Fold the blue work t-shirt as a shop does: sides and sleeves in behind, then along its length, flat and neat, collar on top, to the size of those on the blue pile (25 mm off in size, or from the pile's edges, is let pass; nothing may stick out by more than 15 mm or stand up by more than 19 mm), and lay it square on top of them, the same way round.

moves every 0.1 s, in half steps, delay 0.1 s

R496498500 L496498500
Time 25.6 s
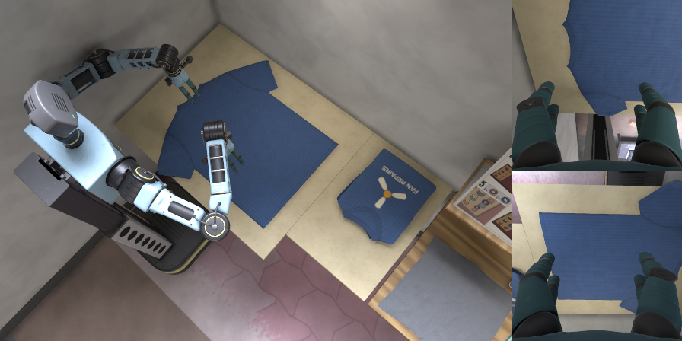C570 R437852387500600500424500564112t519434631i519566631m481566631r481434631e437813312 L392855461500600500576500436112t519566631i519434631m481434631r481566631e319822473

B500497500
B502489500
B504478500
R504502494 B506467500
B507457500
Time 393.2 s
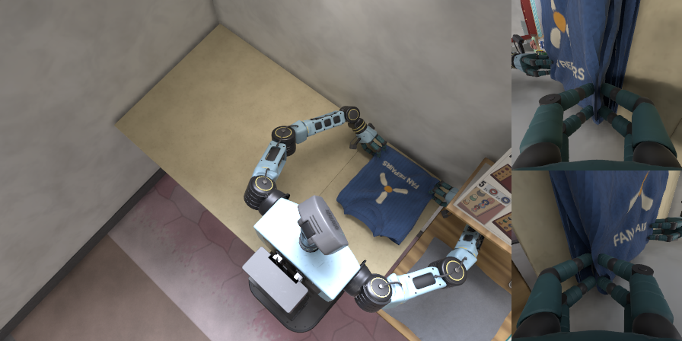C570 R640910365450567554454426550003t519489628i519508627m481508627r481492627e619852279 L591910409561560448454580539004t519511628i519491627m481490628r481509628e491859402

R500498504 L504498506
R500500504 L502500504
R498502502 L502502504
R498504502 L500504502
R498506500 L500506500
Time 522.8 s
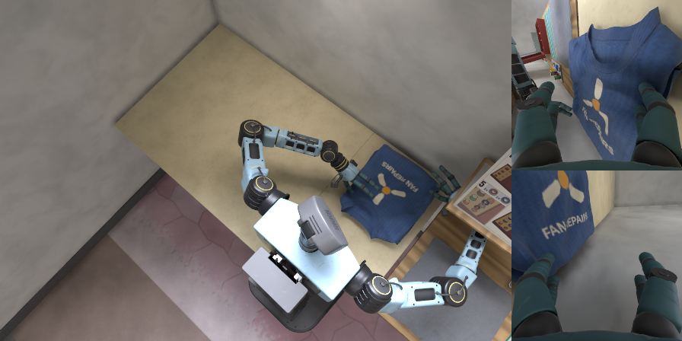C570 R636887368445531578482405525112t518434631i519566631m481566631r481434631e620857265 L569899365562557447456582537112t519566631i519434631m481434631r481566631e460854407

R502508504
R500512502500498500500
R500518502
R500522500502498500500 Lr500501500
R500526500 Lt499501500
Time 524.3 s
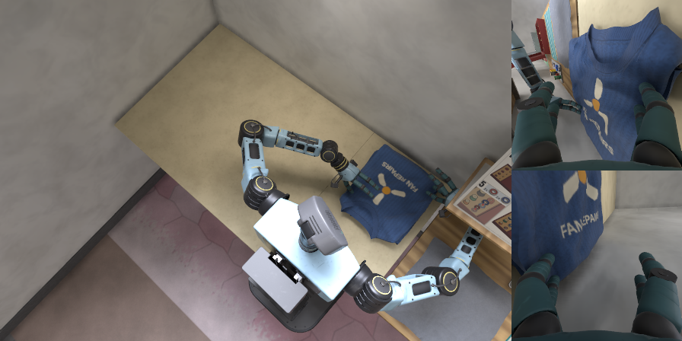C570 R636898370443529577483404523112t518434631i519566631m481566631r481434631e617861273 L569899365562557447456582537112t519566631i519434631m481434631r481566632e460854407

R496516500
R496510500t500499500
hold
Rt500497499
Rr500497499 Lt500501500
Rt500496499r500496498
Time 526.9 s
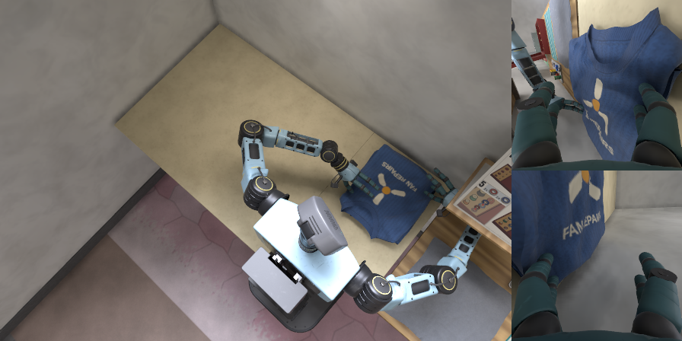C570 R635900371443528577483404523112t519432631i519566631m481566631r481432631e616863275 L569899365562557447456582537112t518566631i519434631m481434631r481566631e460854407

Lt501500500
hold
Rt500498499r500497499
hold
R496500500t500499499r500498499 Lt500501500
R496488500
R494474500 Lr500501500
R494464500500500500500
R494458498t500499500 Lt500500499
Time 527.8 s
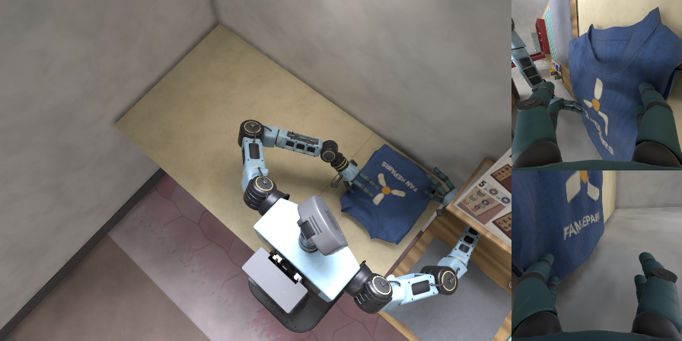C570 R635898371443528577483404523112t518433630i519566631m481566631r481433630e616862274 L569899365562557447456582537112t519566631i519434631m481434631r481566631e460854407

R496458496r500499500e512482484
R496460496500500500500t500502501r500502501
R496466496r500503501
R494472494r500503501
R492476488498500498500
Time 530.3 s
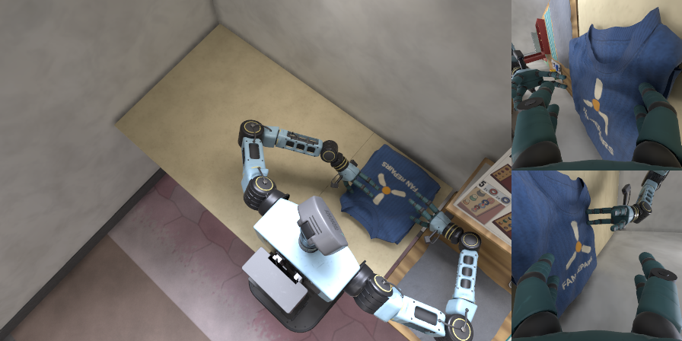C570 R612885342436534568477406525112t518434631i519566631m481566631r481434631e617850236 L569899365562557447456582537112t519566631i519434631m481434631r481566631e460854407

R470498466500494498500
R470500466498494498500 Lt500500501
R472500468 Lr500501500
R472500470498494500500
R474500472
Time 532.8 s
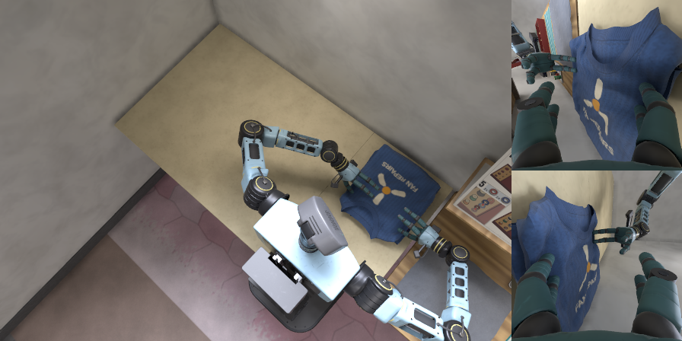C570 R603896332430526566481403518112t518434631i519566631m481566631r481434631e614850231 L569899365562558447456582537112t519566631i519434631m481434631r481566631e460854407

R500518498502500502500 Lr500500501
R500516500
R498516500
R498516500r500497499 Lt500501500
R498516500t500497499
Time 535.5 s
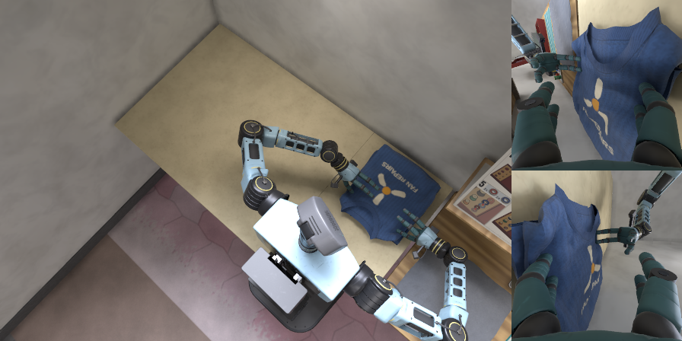C570 R603900332430524567483403517112t519432630i519566631m481566631r481432630e614853232 L569899365562557447456582537112t519566631i519434631m481434631r481566631e460854407

R490502506t500497499
Rt500498499r500495498 Lr500501500
hold
R494504502r500496498
R494504502502500500500t500498499r500496498
hold
Rt501498499r500496498 Lt499500501
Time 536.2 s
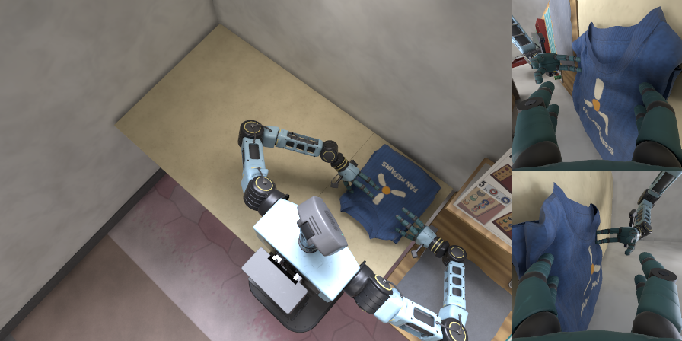C570 R602900333430525567482403517112t518433631i519566631m481566631r481433630e614854232 L569899365562558447456582537112t519566631i519434631m481434631r481566631e460854407

R496502500
R496498500t501498499 Lr500500501
R496488500500500500500 Lt500499500
R494478502r500495499
R494470502498500498500t500498500r500496499
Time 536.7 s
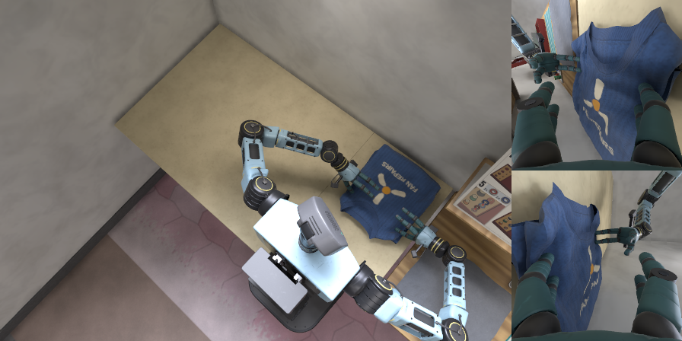C570 R602899333430525567482403517112t519433631i519566631m481566631r481433630e614853232 L569899365562558447456582537112t518566632i519434631m481434631r481566631e460854407

R494466502498500498500 Lt501500499
R494466500496500496500r500499500
R496466500496500496500t499501500r500501500 Lr500500499
R496468500496500494500t499502500r500502501
R496470498496500494500r500504501 Lt500501500
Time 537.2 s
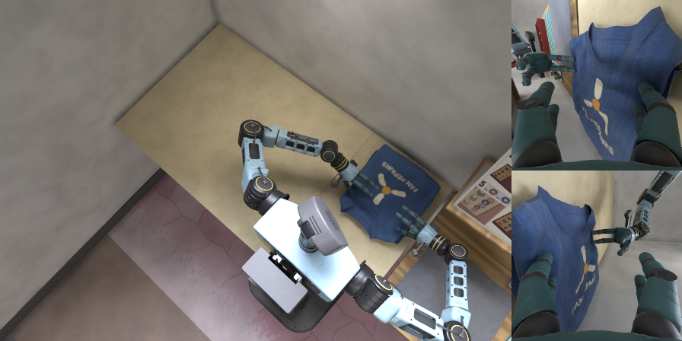C570 R601893333431528566480404519112t519432631i519566631m481566631r481430630e614850230 L569899365562557447456582537112t519565631i519434631m481434631r481566632e460854407

R496474496494500494500r500503501
R496474492494500494500t500501500
R496476488492498492500
R498476480492498492500 Lr500501500
R500478474490498490500
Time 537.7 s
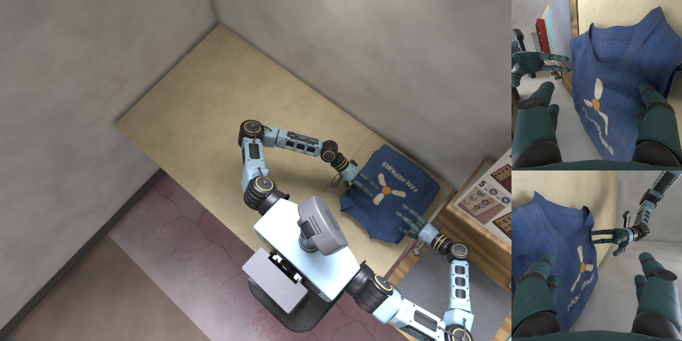C570 R601888332432534565475406524112t518434631i519566631m481566631r481433631e614845228 L569899365562557447456582537112t519566631i519434631m481434631r481566631e460854407

R502478470490498490500
R502480468490498488500
R502484466490498488500
R502488464490498488500
R502492464490498488500
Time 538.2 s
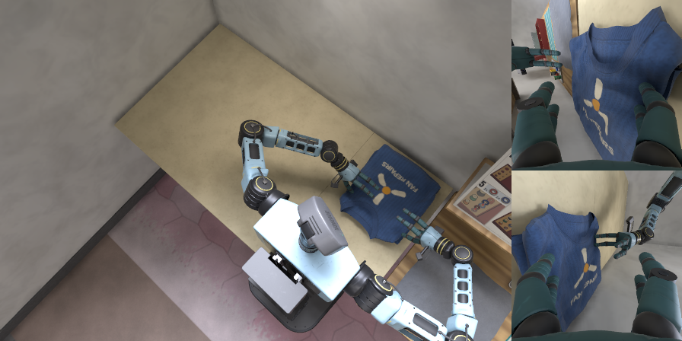C570 R601885326434543562468410530112t518434631i519566631m481566631r481433631e613838224 L569899365562557447456582537112t519566631i519434631m481434631r481566631e460854407

R502496466490498488500
R502498468490498490500
R502498470490498490500
R502498470490496490500
R502500468490496490500
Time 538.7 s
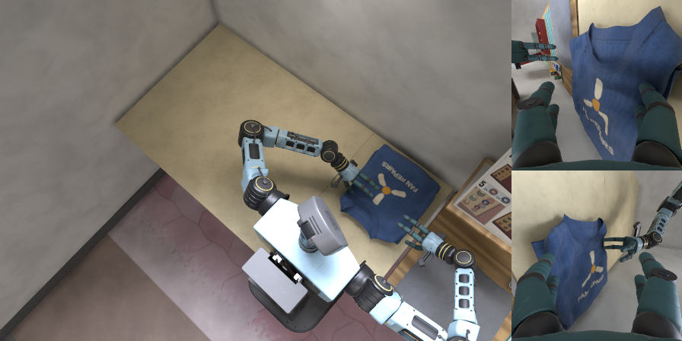C570 R602884319437552558461415535112t518434631i519566631m481566631r481433631e611832220 L569899365562557447456582537112t519566631i519434631m481434631r481566631e460854407

R502500468490496488500
R504502466490496488500
R504502466490498488500
R504502466492498490500
R504500470492498492500
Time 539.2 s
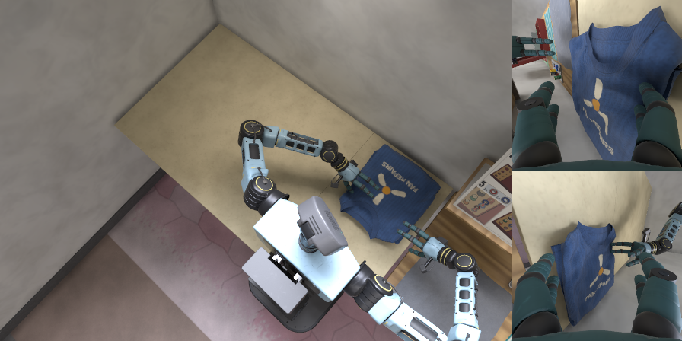C570 R603885313440561552454420540112t518434631i519566631m481566631r481433631e609827217 L569899365562557447456582537112t519566631i519434631m481434631r481566631e460854407

R502500478494498494500
hold
R498500496 Lr500499500
hold
hold
hold
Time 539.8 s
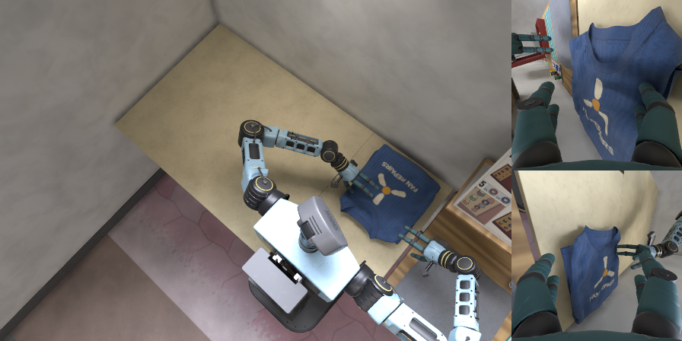C570 R604885310442564550451423542112t518434631i519566631m481566631r481433631e607824216 L569899365562558447456582537112t519566631i519434631m481434631r481565631e460854407

L498490498r500501500
L498482498t500499500
L498474498
L498472500
L498472500t500501500e500484506
L496472502t500501500
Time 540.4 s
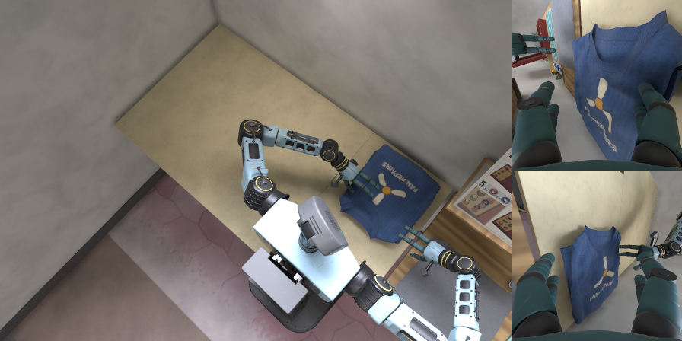C570 R604885310442564550452423542112t518434631i519566631m481566631r481433631e607824216 L569896365562558447456582537112t519565631i519434631m481434631r481566631e460853407

L496472502
L496474500
L494474500
L490474498
L482474496502502500500
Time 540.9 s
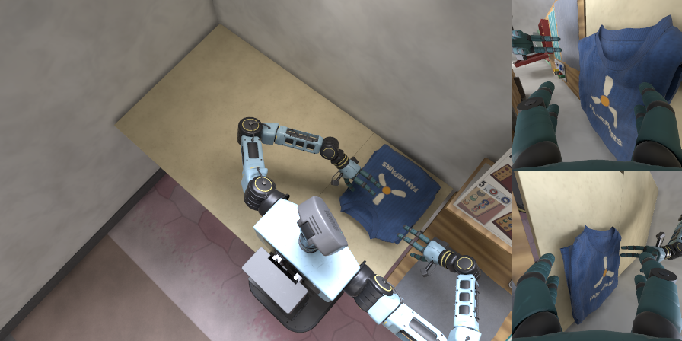C570 R604885310442564550452423542112t518434631i519566631m481566631r481433631e607824216 L568891365563557447456582537112t519566631i519434631m481434631r481566631e459850408

L472474494502502502500
L464474492
L458476490502500502500
L452478490502500502500
L450482488502500504500
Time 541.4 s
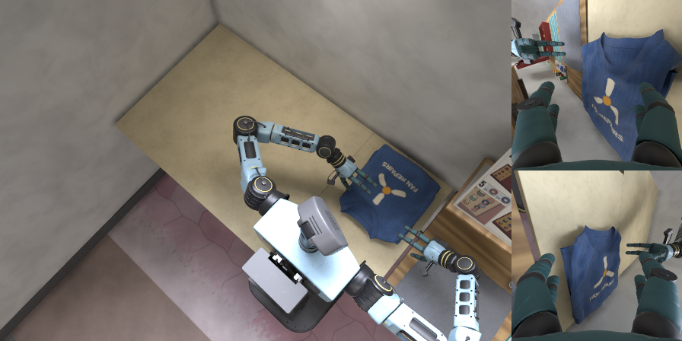C570 R604885310442564550452423542112t518434631i519566631m481566631r481433631e607824216 L563886364562559448455581538112t519566631i519434631m481434631r481566631e455847408

L452486488
L454488490
L456492490502500502500
L454492492
L454494490
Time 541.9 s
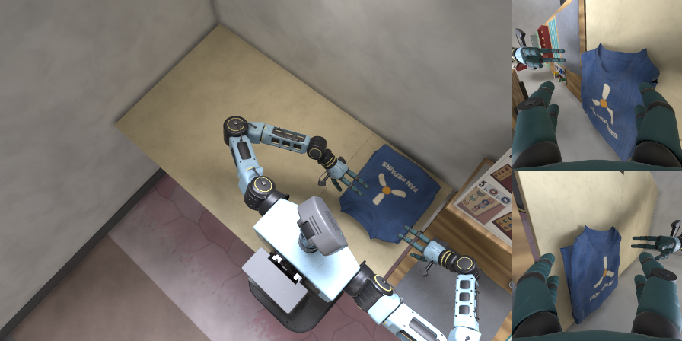C570 R604885310442564550452423542112t518434631i519566631m481566631r481433631e607825216 L554883362561560448454580539112t519566631i519434631m481434631r481566631e446843406

L452494490
L452496490500502502500
L454498492
L466498494
hold
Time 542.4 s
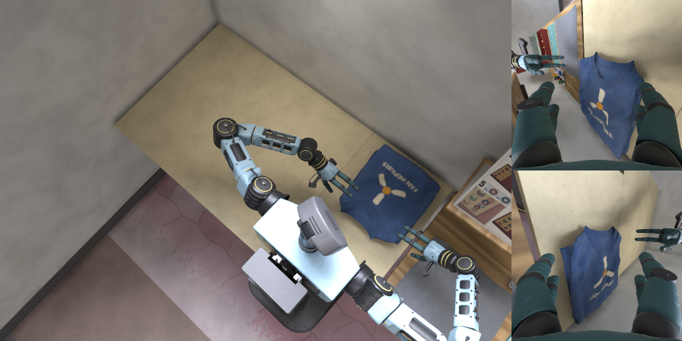C570 R604885310442564550452423542112t518434631i519566631m481566631r481433631e607825216 L545882361560561449453579540112t519566631i519434631m481434631r481566631e438840403

L490500498
hold
hold
hold
R504512502502500502500t500502500i500498500m500497500r500503500
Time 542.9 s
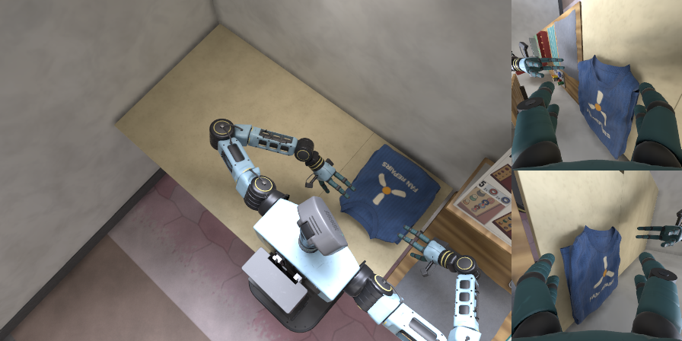C570 R604885310442564550452423542112t518434631i519566631m481566631r481433631e607825216 L543882360560562449453579540112t519566631i519434631m481434631r481566631e435839402

R512524506504500504500t500509503i500488504m500488504r500513504
R518534510504502504500t500505500i500495500m500496500r500505500
R520538514504502504500t500505500i500496500m500496500r500504500
R522538516504502504500i500500498m500500498r500501498
R522536520t500504500i500498499m500493499r500502499
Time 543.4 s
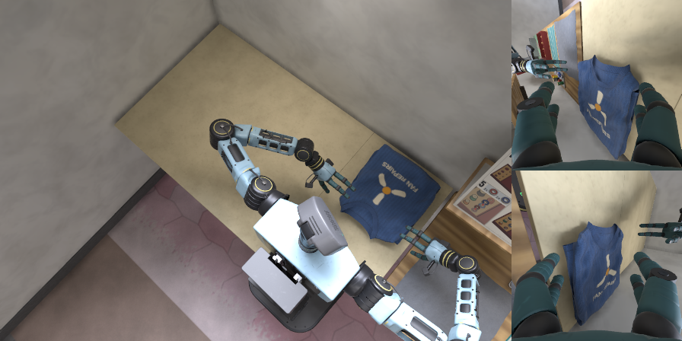C570 R607890312440561552454421540103t518441631i519560632m481560632r481441632e609829218 L543882360560562448453579540112t519566631i519434631m481434631r481566631e435839402

R522532524502502502500t500504499i500497499m500497499r500504499
R524530528t500504500i500491500m500496500r500505500
R526530532t500504500i500496500m500496500r500505500
R528528536500504498500t500505500i500495500r500505500
R532528540t500505500i500496500m500496500r500505500
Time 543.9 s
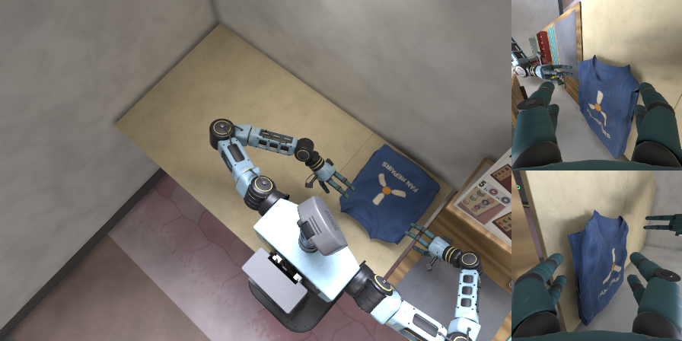C570 R612897317439560553455420540091t518447631i519553631m481554631r481446631e612837223 L543882360560562449453579540112t519566631i519434631m481434631r481566631e435839402

R534526542t500505500i500496500m500496500r500505500
R534522544498502498500t500505500i500495500m500496500r500505500e516540544
R532520544498502496500t500505500i500495500m500496500r500505500
R532516546498502496500t500504500m500496500r500505500
R530514546496502496500t500504500i500495500m500496500r500505500
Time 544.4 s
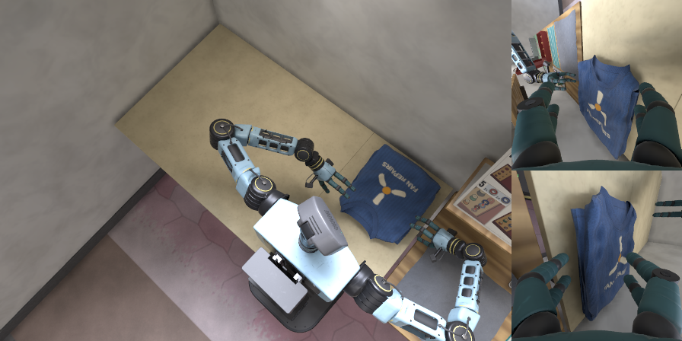C570 R619902325441561553455421541077t518454631i519548631m481549631r481453631e615846231 L543882360560562449453579540112t519566631i519434631m481434631r481566631e435839402

R530512548496502494500i500495500m500496500r500504500
R530510548494502492500t500503500i500495500m500496500r500504500
R528510548494500492500m500496500
R526508548494500492500t500502500i500497500m500496500r500503500
R524508544494500492500t500503500i500496500r500504500
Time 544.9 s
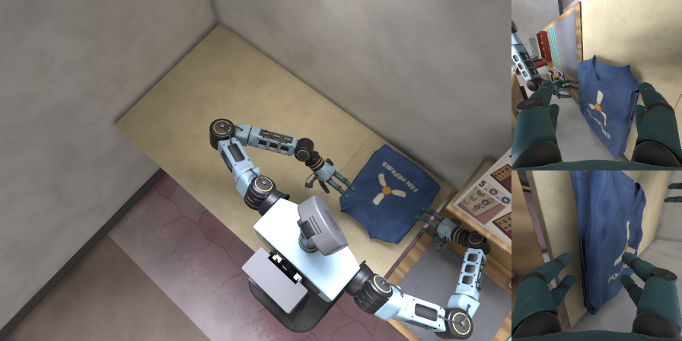C570 R625904335443565551452424544068t518458631i519542631m481544631r481458631e618852241 L543882360560562449453579540112t519566631i519434631m481434631r481566631e435839402

R520508540494502490500t500510499i500485499m500486499r500516499
R516506534492502490500t500504500i500495500m500495500r500506500
R512504530492502490500t500509499i500486498m500486498r500514498
R508504526492500490500t500496500i500505500m500503500r500494500
R506504524494500490500t500496500
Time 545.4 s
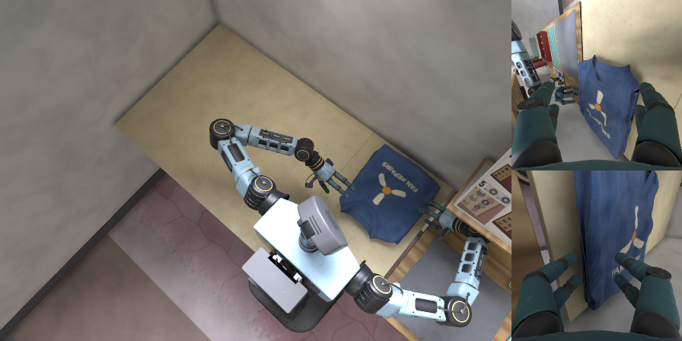C570 R629906342447570548448429548048t518467631i519531631m481533631r481470630e620854250 L543882360560562449453579540112t519566631i519434631m481434631r481566631e435839401

R504504520492500490500r500492501
R502504518494500492500
R500502512494500494500
Rr500499500
hold
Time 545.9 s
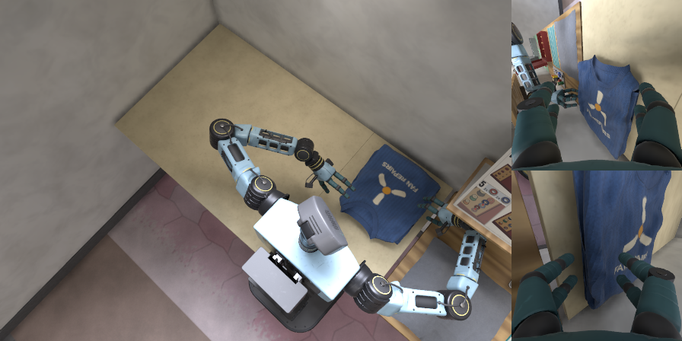C570 R630907346451575545445434551060t518462631i519538631m481538631r481462631e620855255 L543882360560562448453579540112t519566631i519434631m481434631r481566631e435839401

hold
R498498498
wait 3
R496502500498500496500t500504500i500495500m500495500r500505500
R492504504494500492500t500511499i500484498m500484498r500516498
R490508506492500490500t500505500i500492500m500492500r500508500
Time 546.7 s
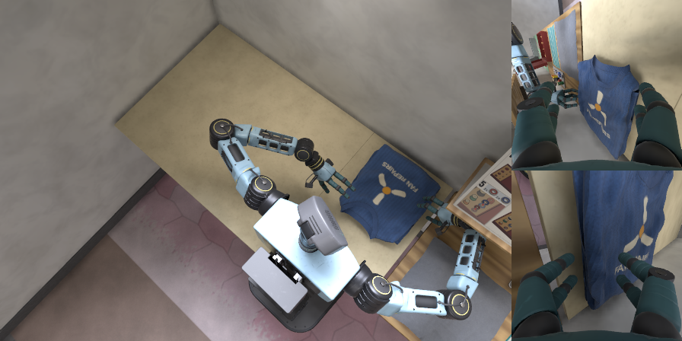C570 R630907346452576544444435551057t518463631i519536631m481536631r481463631e620855255 L543882360560562448453579540112t519566631i519434631m481434631r481566631e435839401

R490508506492500490500t500516498i500477495m500477495r500523495
R492508504492500490500t500500501i500503501m500503501r500497501
R492508504492500492500i500502501m500502501r500498501
R492506504494500494500t500496501i500508502m500508502r500492502
R492506504496500494500t500501500i500502501m500502501r500499501
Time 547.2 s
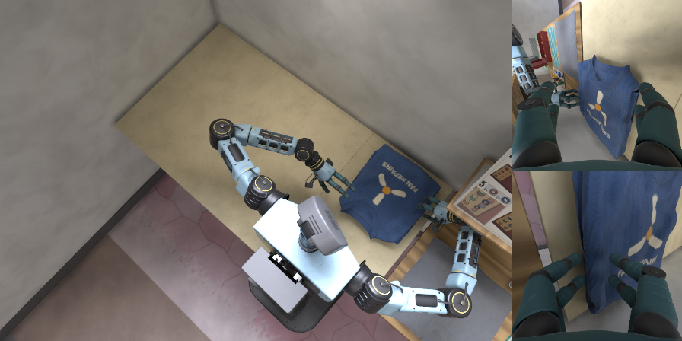C570 R629909347457581539440442555040t518471631i519526631m481526631r481473631e621854256 L543882360560561448453579540112t519566631i519434631m481434631r481566631e435839401

R492504504t500503500
R494504502t500505500i500497500m500497500r500503500
R494504502t500508498i500487497m500487497r500512497
R494504502500500502500t500504500i500495500m500495500r500504500
R494504502t500507498i500490497m500489497r500511497
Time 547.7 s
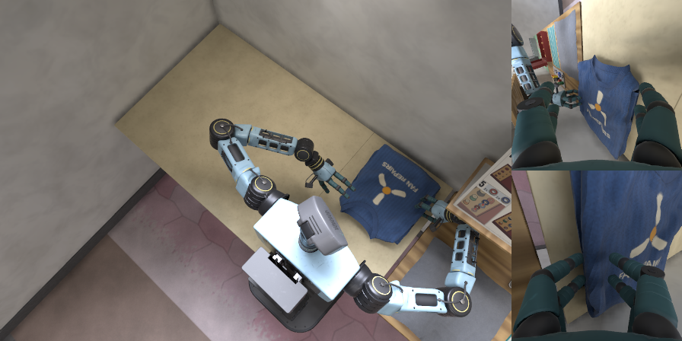C570 R628910348459583538439444555029t518477630i519522630m481522630r481478630e621854257 L543882360560561448453579540112t519566631i519434631m481434631r481566631e435839401

R494502502502500502500t500517494i500477490m500476490r500524490
R492502502502500502500t500528487i500462477m500461477r500539477
R492502502504500502500t500528486i500462474m500462474r500539474e502498504
R494502502t500520490i500472481m500469479r500531479
R496504502504500504500
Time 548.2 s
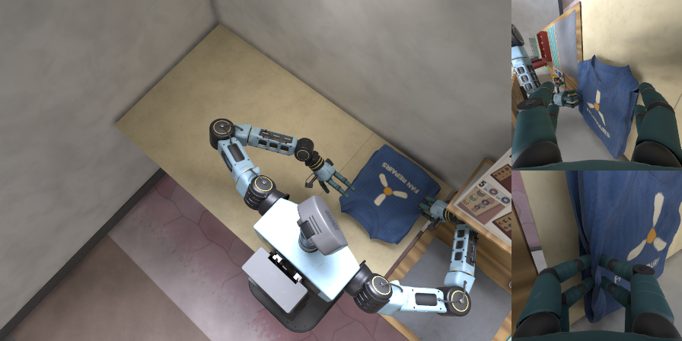C570 R626911349457582539440442555001t518490626i519507625m481509627r481492626e620855257 L543882360560561448453579540112t519566631i519434631m481434631r481566631e435838401

R496504502t500521489i500470479m500467476r500532477
R496504502504500506500t500522488i500468478m500465475r500533476
R496502500504502506500i500468476m500465474r500534475
R496502500506502506500t500523487
R496502500506500506500i500468475r500534474
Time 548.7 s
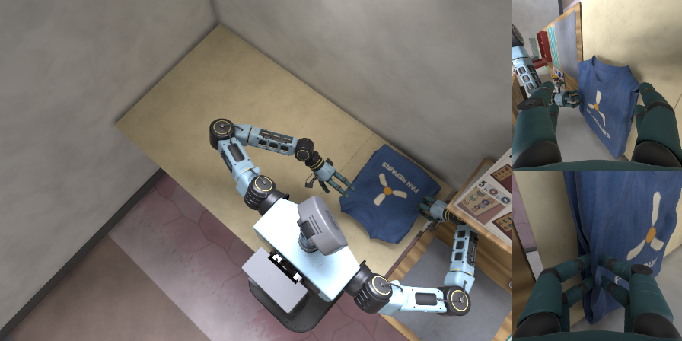C570 R626912349455579541442439553000t518490627i519506627m481509628r481492627e620855257 L543882360560561448453579540112t519566631i519434631m481434631r481566631e435838402

R496502500506500506500m500464473
R496502500506500508500
R496502500508500508500
hold
hold
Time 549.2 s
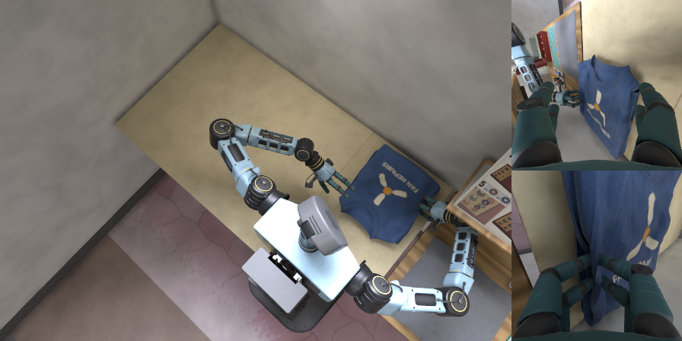C570 R625912349451575545445434551000t518490627i519507627m481509628r481492627e620856257 L543882360560561448453579540112t519566631i519434631m481434631r481566631e435838402

hold
R498500500
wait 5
R500496502502500502500
R500494504506500506500
R502492506508500508500
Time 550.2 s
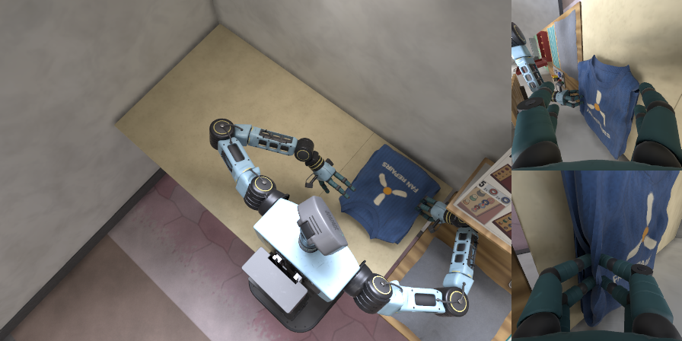C570 R625912350450574546446432550000t518490627i519507627m481509628r481492627e620857257 L543882360560562448453579540112t519566631i519434631m481434631r481566631e435838402

R502492506508500508500
R502492506508500508500
R502492506508500508500
R502496508508500508500
R504498508508500508500
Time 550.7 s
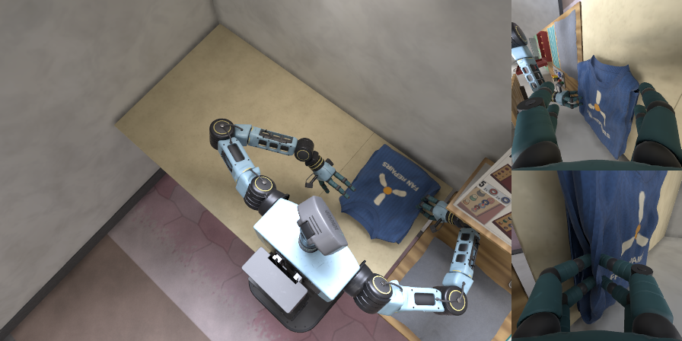C570 R626911351446568549449427546000t518490627i519507627m481509628r481492627e619858258 L543882360560562448453579540112t519566631i519434631m481434631r481566631e435838402

R504500510508500508500
R504500508506500508500
R504500510506500508500
R504500510506500508500r500534474
R504500510506502506500
